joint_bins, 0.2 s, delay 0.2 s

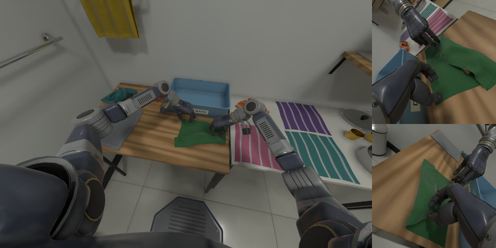R joints 32 51 -60 71 77 -82 -63, 514 -89 43, 0 2 -100, 2 100 2, 10, tips 15 34 124, 23 59 125, 6 59 125, -10 40 66, -22 39 60. L joints 31 70 -83 61 102 -66 -68, 568 96 59, 6 -1 -100, -5 100 -1, 31, tips 16 -24 124, 23 -70 125, 6 -70 124, -10 -41 65, -21 -39 58. Torso joints 504. Base. Head 10 52. Camera 108 13 618, 61 11 -79, 17 -98 0

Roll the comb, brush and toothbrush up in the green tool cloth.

125 131 131 120 129 131 120 28 128 128 128 128 128 128 128 128 128 128 128 128 128 128 128 126 127 129 125 127 131 122 97 128 130 128 128 127 128 128 127 128 128 128 128 128 128 129 128 128 128 128 128 128
